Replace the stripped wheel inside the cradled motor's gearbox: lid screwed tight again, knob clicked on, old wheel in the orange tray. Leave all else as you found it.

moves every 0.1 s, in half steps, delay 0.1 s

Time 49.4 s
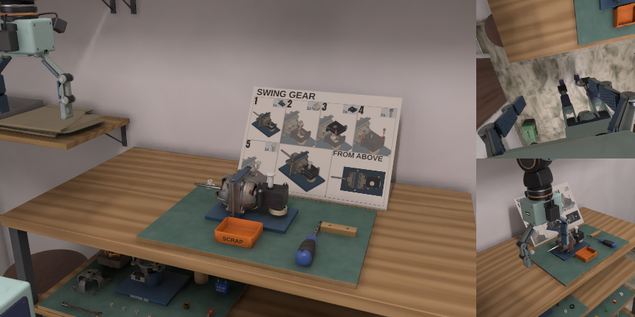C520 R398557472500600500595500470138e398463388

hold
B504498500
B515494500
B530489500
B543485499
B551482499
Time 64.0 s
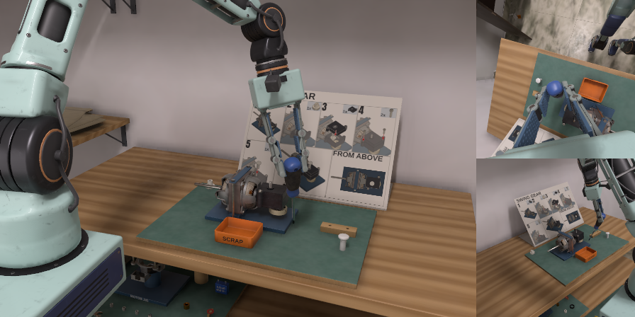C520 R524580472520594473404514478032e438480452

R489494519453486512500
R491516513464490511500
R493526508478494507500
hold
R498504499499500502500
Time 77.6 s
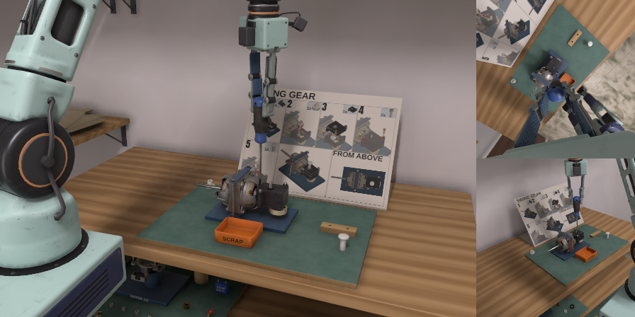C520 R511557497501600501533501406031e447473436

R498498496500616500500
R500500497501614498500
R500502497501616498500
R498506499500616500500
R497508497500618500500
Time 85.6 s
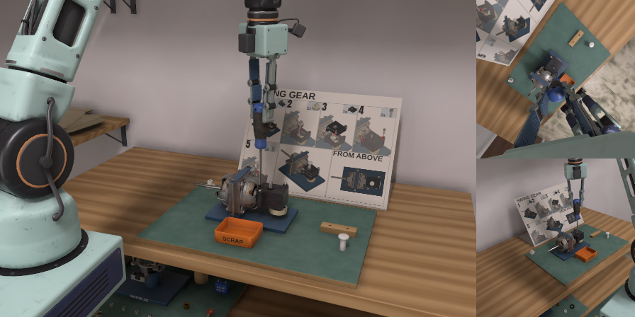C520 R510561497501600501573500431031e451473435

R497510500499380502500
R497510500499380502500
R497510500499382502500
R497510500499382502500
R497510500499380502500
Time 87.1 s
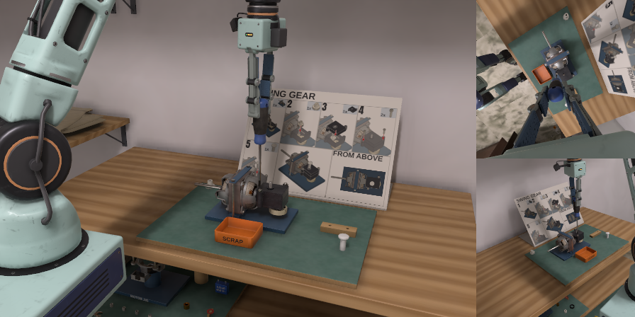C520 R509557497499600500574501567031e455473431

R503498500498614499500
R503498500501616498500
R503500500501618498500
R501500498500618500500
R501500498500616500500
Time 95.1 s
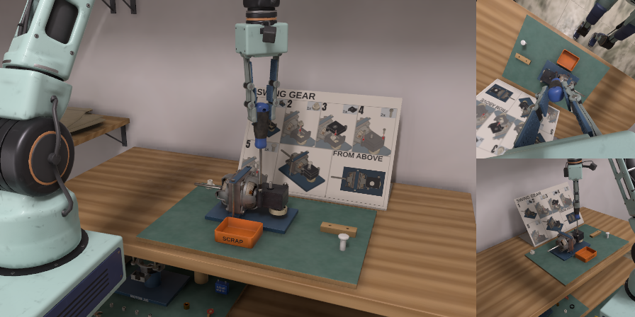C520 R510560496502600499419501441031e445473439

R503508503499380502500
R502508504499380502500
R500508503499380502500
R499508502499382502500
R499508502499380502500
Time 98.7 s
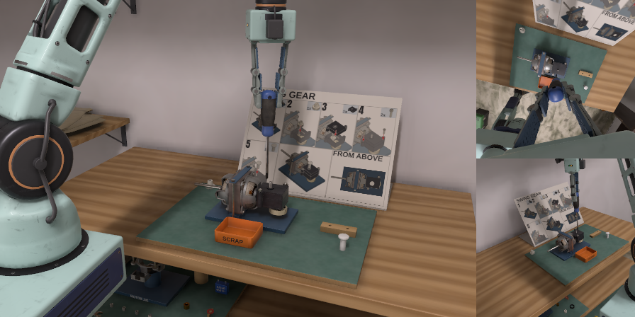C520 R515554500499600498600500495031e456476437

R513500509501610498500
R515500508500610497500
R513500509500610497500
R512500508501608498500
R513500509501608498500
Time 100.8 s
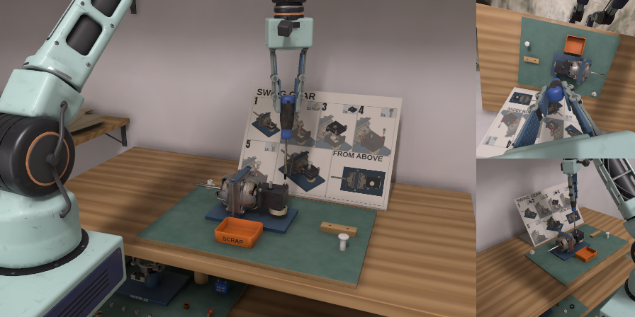C520 R525558507502600499400501493031e455487454

R501510498
R501518498
R501520498
R500512500
hold
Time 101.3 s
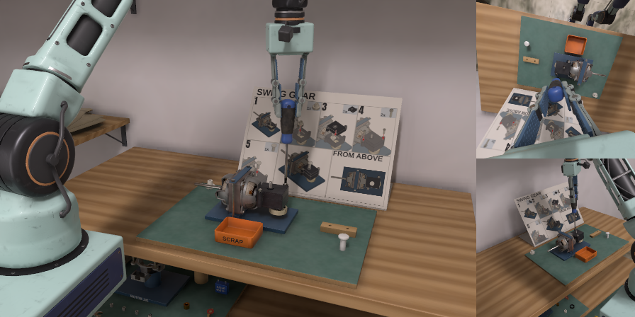C520 R525561507502600499400502493031e455487454

hold
R502510501499452502500
R502510501499404502500
R504510501499386502500
R503510503499382502500
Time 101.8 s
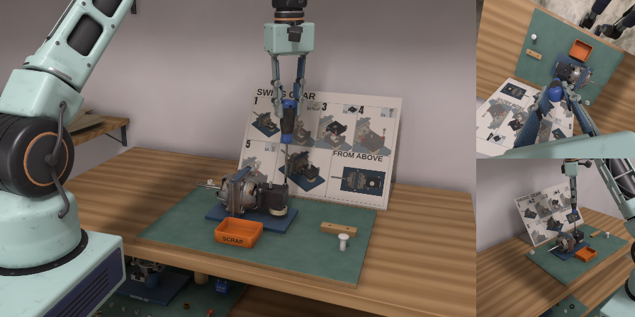C520 R526561507502600499413501450031e456486452

R503510503499380502500
R502510501499382502500
R502510501499382502500
R500508503499382502500
R500508503497382503500
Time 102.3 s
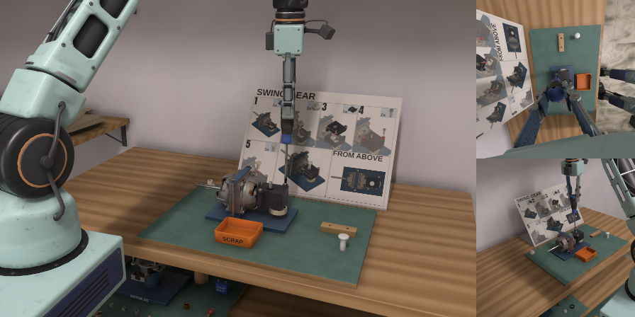C520 R526561507502600501505501400031e461485448

R500508503497382503500
R499508502499382502500
R497508500499382502500
R497508500499384502500
R497508500499384502500
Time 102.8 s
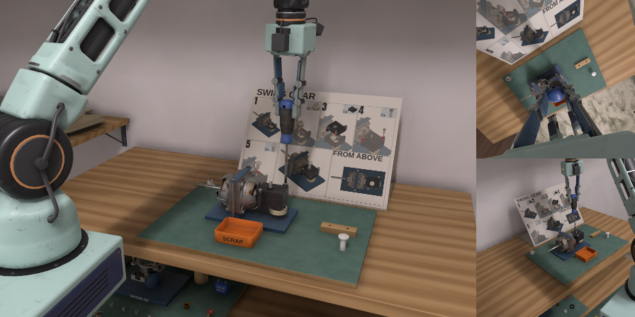C520 R526561508501600501591500458031e465485444

R498510499499380502500
R498510499497382503500
R498510499497382503500
R498510499499382502500
R497510497499384502500
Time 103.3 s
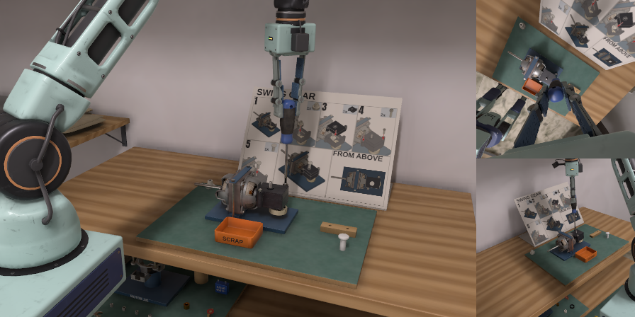C520 R525561508500600500579500562031e469486441

R500510497499382502500
R500510497499382502500
R500508497499390502500
R501500498499428502500
R500490500500480503500
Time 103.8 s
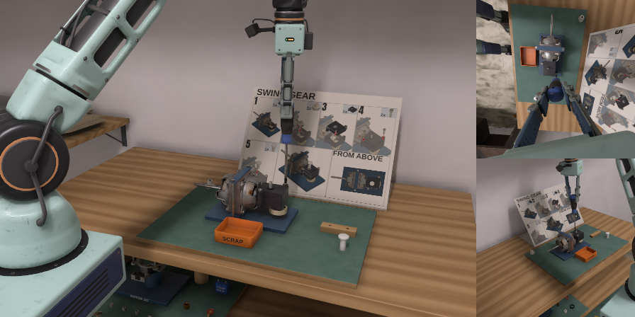C520 R525561507500600499488501599031e472486438

R500486500502544501500
R500484500500592500500
R500488503500612500500
R502490504498616499500
R503492503498616499500
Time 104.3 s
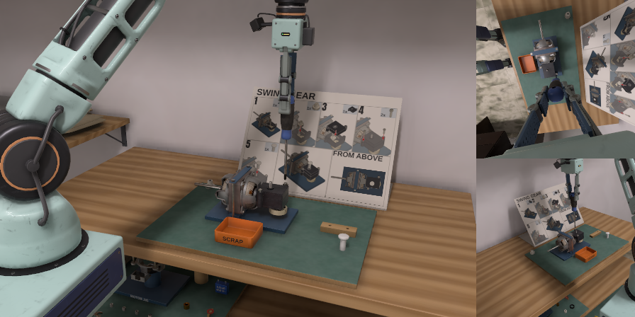C520 R525558508499600499549501587031e470486441

R502496501501618498500
R503500500501616498500
R503500500500616500500
R503500500500616500500
R503500500500616500500
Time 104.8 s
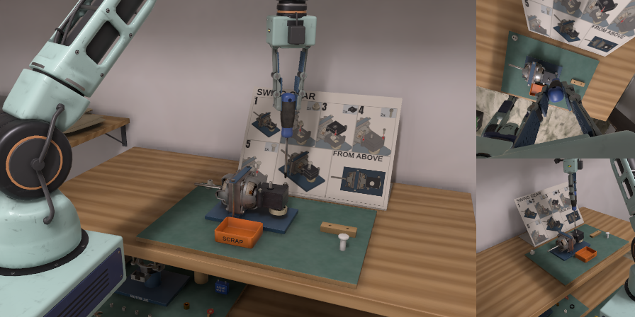C520 R526557508499600500600501497031e466485444

R501498498501618498500
R501500498500616497500
R501500498498616499500
R501500498500616500500
R503500497501618498500
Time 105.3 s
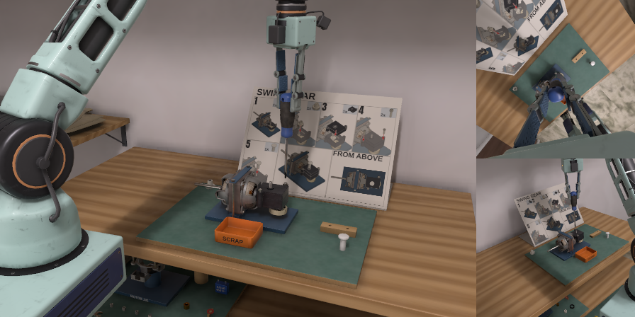C520 R526557508501600500543500410031e462485447

R500500497501618498500
R497502497501616498500
R498506496500616500500
R500506497500616500500
R498504499501616498500
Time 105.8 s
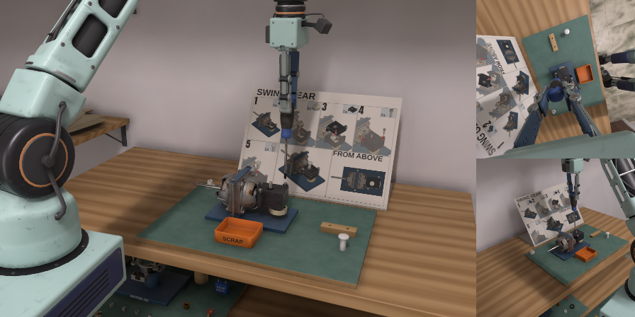C520 R526558507501600499439500421031e458486451

R497504500501616498500
R497508500501610498500
R500514500500566500500e498504506
R498520499500524500500e502502501
R500512497500504500500
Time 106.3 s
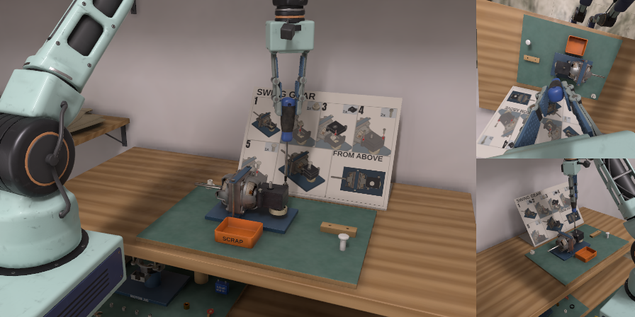C520 R526561507501600498400501492031e456487454

hold
hold
R502508501499450502500
R502510501499402502500
R503510500499384502500
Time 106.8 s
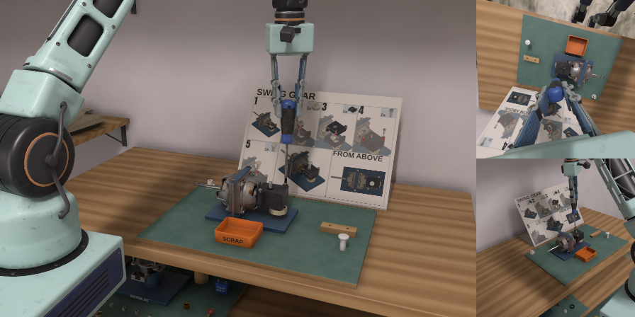C520 R526561507502600499405501470031e457486452

R503510500499382502500
R503510503499382502500
R503510503497382503500
R502510504497380503500
R500510503499382502500
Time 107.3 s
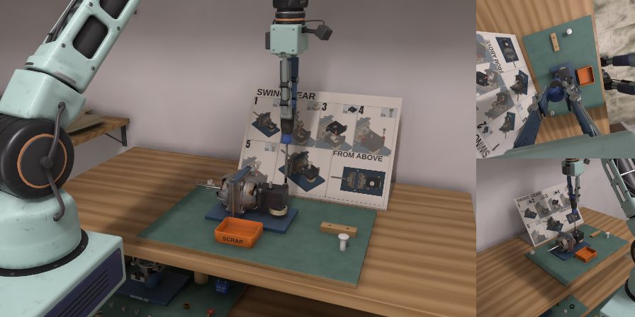C520 R526561507502600500482501402031e461485448

R499510502499380502500
R499510502499382502500
R499510502499380502500
R499510502499380502500
R499510502499382502500
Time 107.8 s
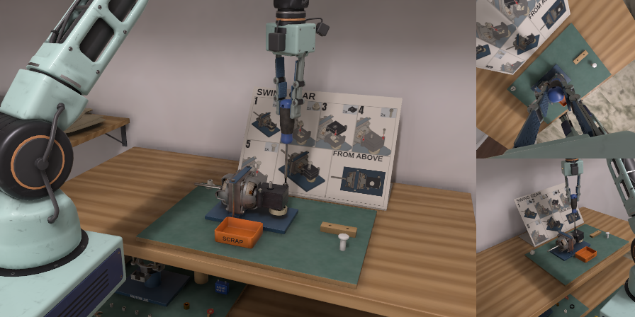C520 R526561508501600501580500440031e465485444

R497510500499382502500
R498510499499380502500
R498510499499380502500
R498510499497380503500
R498510499499382502500
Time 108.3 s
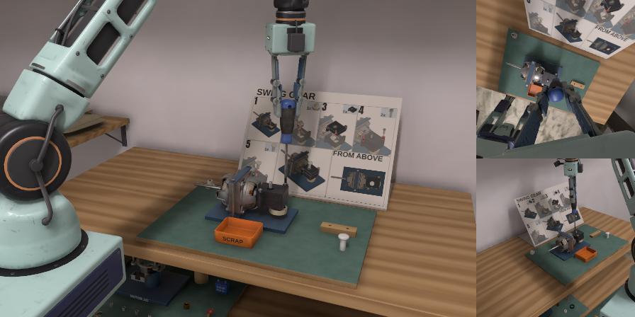C520 R525561508500600500590500543031e469486441

R498510499499382502500
R500512497499382502500
R500512497499382502500
R500510497499388502500
R501502498499428502500
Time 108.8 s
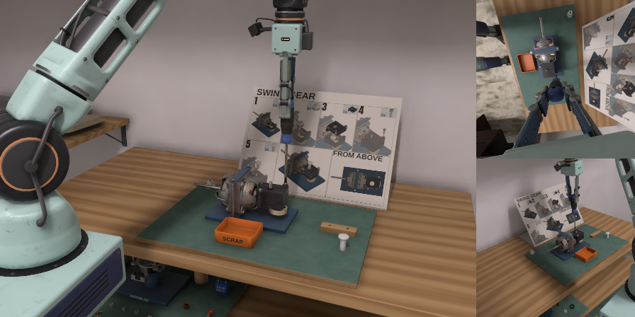C520 R525561507500600499504501600031e473487438

R503492500499482502500
R502488501502544501500
R499486502500592500500
R500486503500612500500
R502490504501614498500
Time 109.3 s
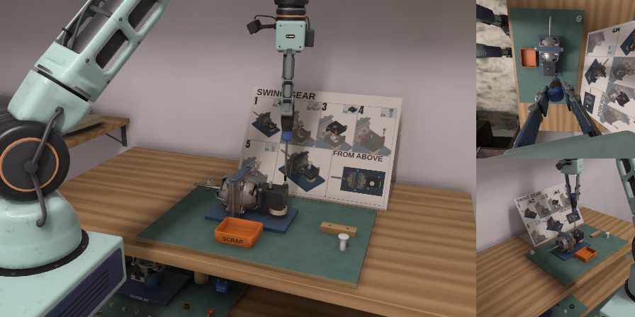C520 R525558508499600499529501596031e471487440

R502494501500616497500
R500496500500616500500
R502498501500616500500
R506500500500616500500
R503500500500618497500
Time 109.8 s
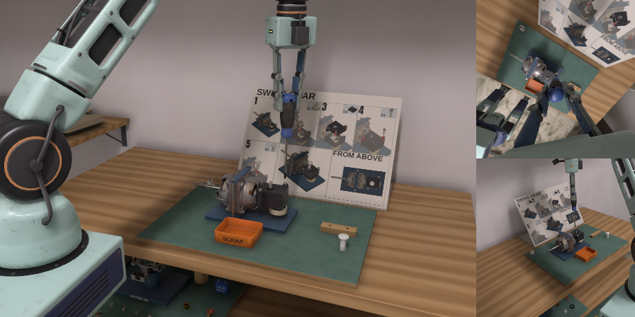C520 R526557508499600500598501519031e467486443

R503498500500618497500
R501498498501616498500
R503500497500618500500
R503500497500616500500
R501500498501614498500
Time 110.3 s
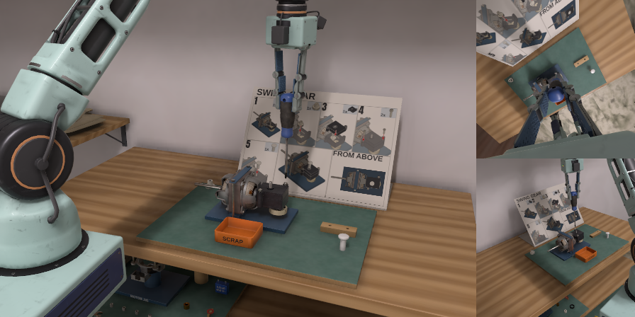C520 R526557508500600500562500421031e463485446

R500500497501618498500
R500498497501616498500
R500502497500616500500
R498506499500616500500
R498508499501614498500
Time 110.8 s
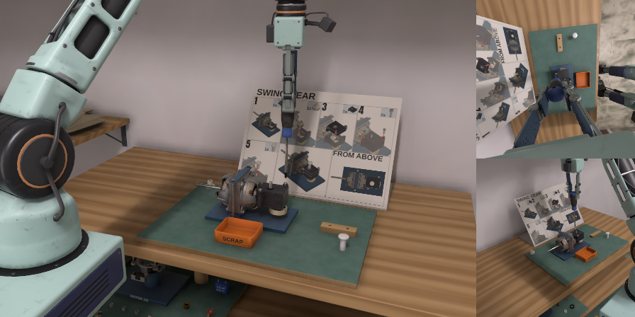C520 R526558507501600500458500409031e459486450

R497506497501616498500
R497504497501616498500
R498506499500608500500
R499514502500568500500
R500518500500526500500
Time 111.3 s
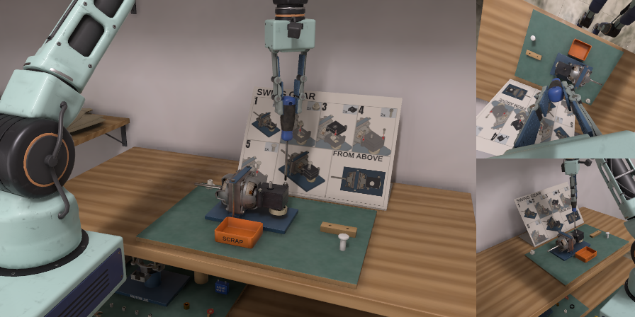C520 R526560507501600499401501489031e456487454

R498512499
hold
hold
R502508501497450500500
R502508501497402500500
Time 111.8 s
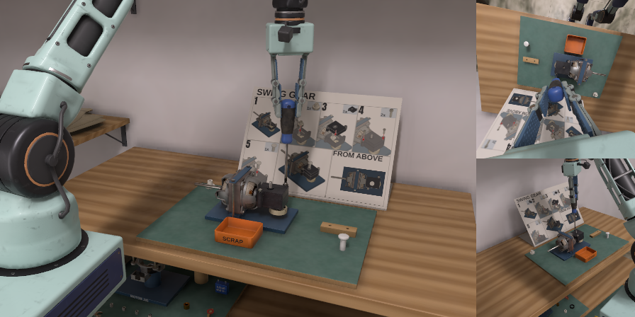C520 R526561507502600499401501489031e456487453

R504508501499384502500
R504508501499380502500
R503508503499382502500
R502508501499380502500
R502508501499380502500
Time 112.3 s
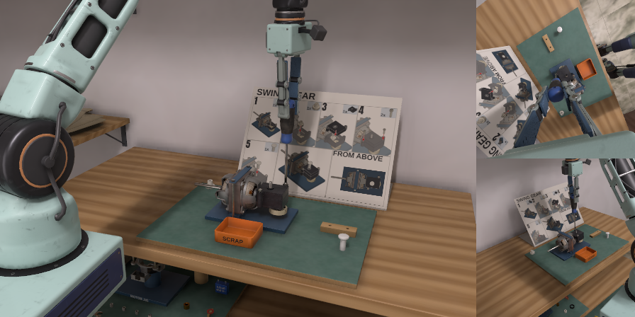C520 R526561507502600500462501408031e460485449

R502510501499382502500
R500510503499382502500
R500510503499380502500
R499510502499382502500
R499510502499380502500
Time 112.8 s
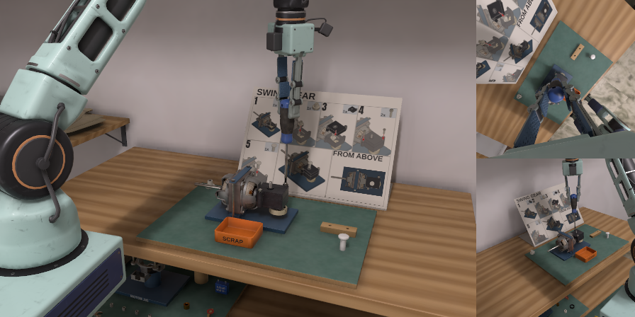C520 R526561508501600501564500423031e464485445

R499510502499380502500
R499510502499382502500
R497510500499380502500
R497510500499380502500e524506484
R498510499499380502500
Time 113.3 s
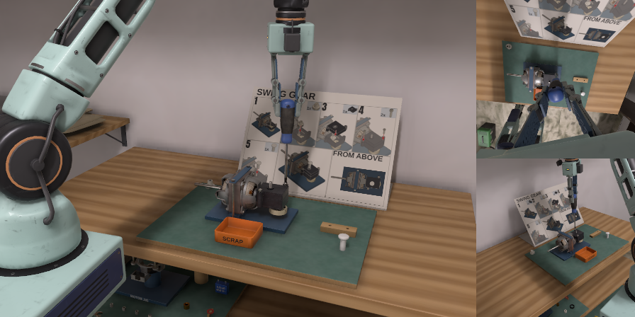C520 R525561508500600500598500522031e468486442

R498510499497380503500
R498510499499382502500
R500510497499380502500
R500510497500380503500
R500508497499388504500
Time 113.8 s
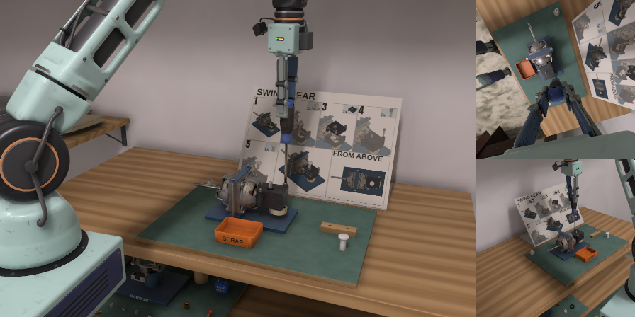C520 R525561508500600499525501597031e473487438

R500500500499430502500
R500492500499480502500
R500486500502542501500
R500486500502592501500
R500486503500612500500
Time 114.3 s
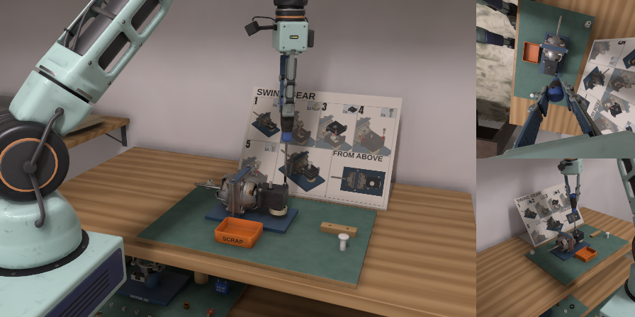C520 R525559507499600499508501600031e473487438

R502488504498616499500
R502494501500614497500
R503498500500618497500
R503498500500614500500
R503498503500614500500
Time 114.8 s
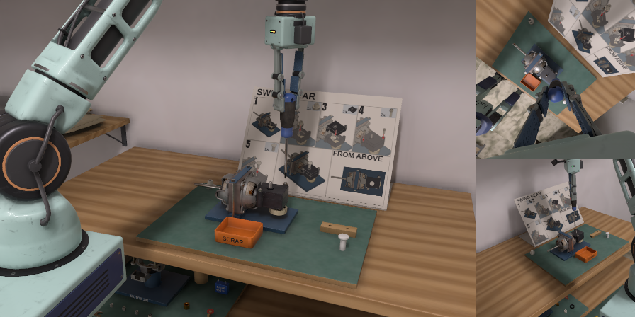C520 R525557508499600500592501539031e469486442

R503500500501616498500
R501500498501618498500
R501498498501616498500
R503500500500618500500
R501500498500616500500
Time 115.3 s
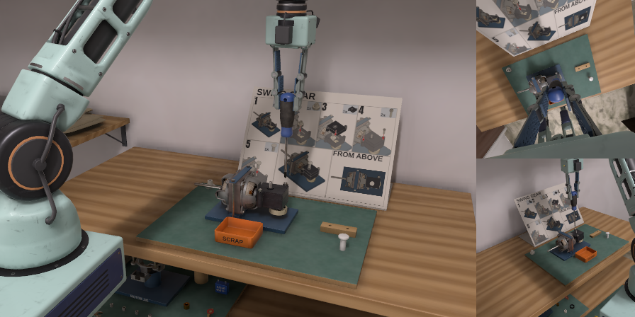C520 R526557508501600501577500436031e464485445

R503500497500616500500
R500498497501616498500
R500500497501616498500
R500502497500616500500
R500506497500616500500
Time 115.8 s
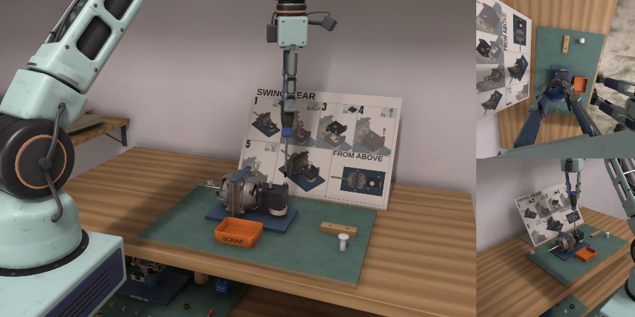C520 R526557507502600500478501402031e460485448

R498508499498614499500
R497506497500616497500
R498506499501618498500
R498506499501608498500
R498512499500568500500
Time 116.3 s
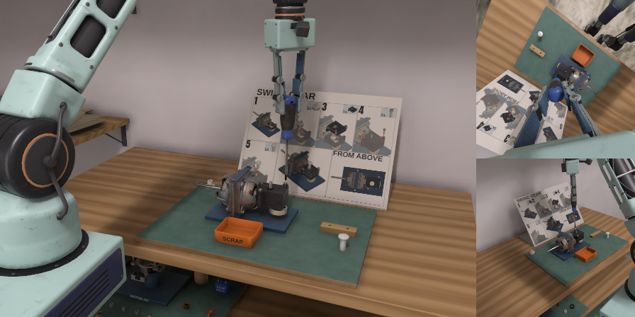C520 R526559507501600499404501473031e456487453

R497518500500526500500
R500514500
hold
hold
R502508501499450502500
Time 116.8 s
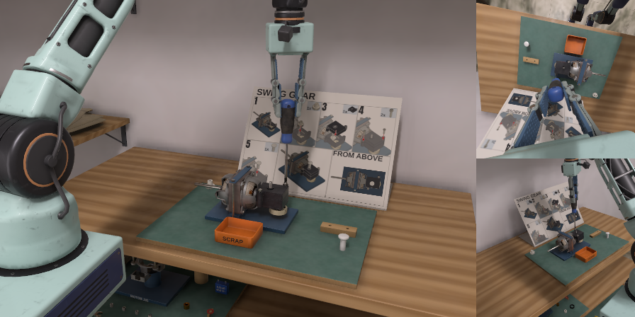C520 R525561507501600499400501493031e456487453

R503508503499402502500
R504508501499386502500
R504508501499380502500
R502508501499380502500
R502508501499382502500
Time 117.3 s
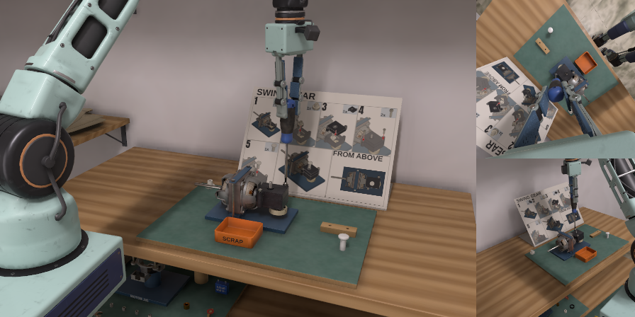C520 R526561507502600499443500418031e459486449

R502508501499382502500
R500508503499382502500
R500508503499382502500
R500508503497382503500
R499508502497382503500
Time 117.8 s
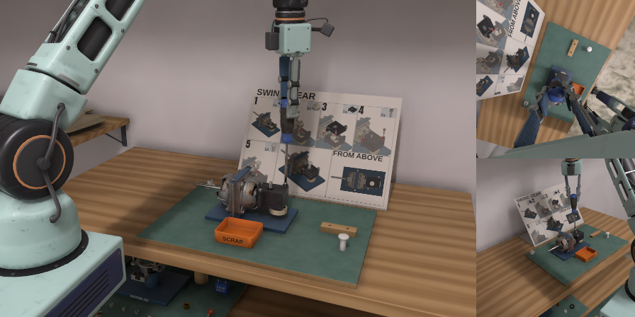C520 R526561508502600501546500411031e463485446

R497508500499380502500
R497508500499382502500
R499508502497380503500
R498508499497382503500
R497508497499382502500
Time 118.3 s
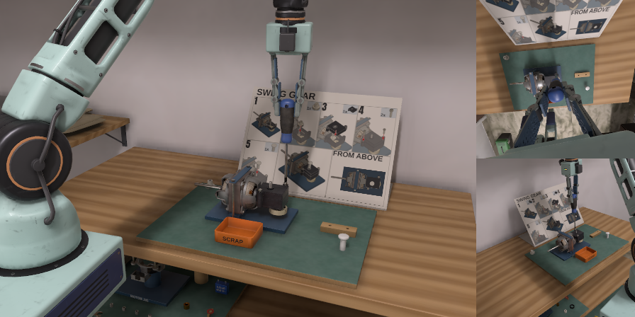C520 R526561508500600500600500500031e468486442

R497508497499380502500
R498508499497382503500e526508486
R500508497497382503500
R500508497500380503500
R500508497499382502500
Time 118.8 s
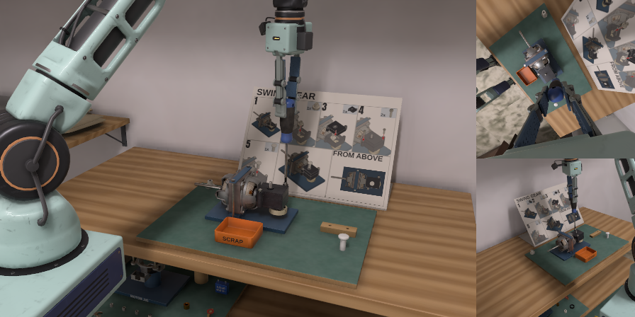C520 R525560508500600500545501589031e472486438

R500508497499390502500
R501500498499430502500
R501490498500482503500
R500484500500542500500
R500484503500590500500
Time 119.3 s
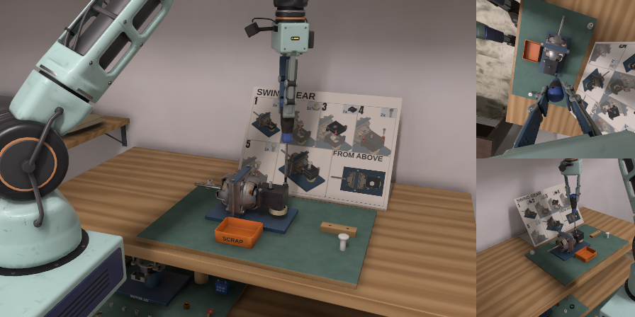C520 R525559507499600499490501600031e474487437

R500486503501612498500
R502492504500614500500
R502494501500618500500
R502498501498618499500
R503498500500616497500
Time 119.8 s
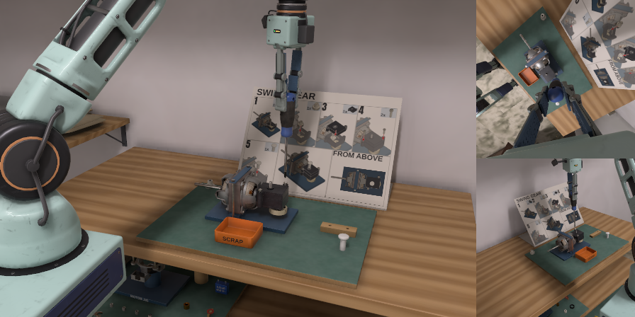C520 R525557508499600500581501558031e470486441

R503498500501616498500
R503498500501616498500
R503500500500616500500
R501500498500618500500
R501500498500618500500
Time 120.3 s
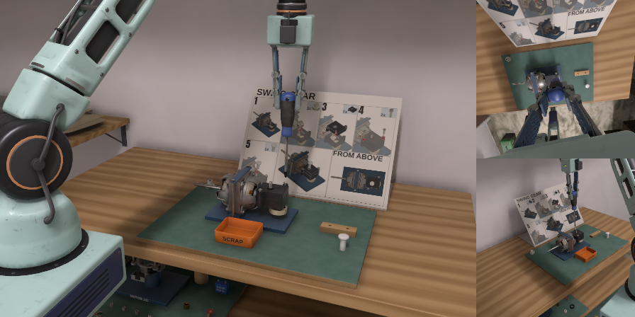C520 R526557508500600501589500455031e466485444

R501498498501616498500
R501500498501616498500
R500500497500616500500
R501500496500616500500
R500502497498618499500
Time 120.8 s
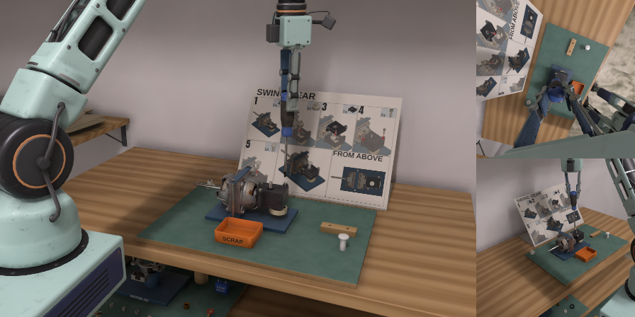C520 R526557507501600500501500400031e461485447

R498504499500616497500
R498506499501614498500
R498506499501614498500
R500506497500616500500
R497508500500608500500
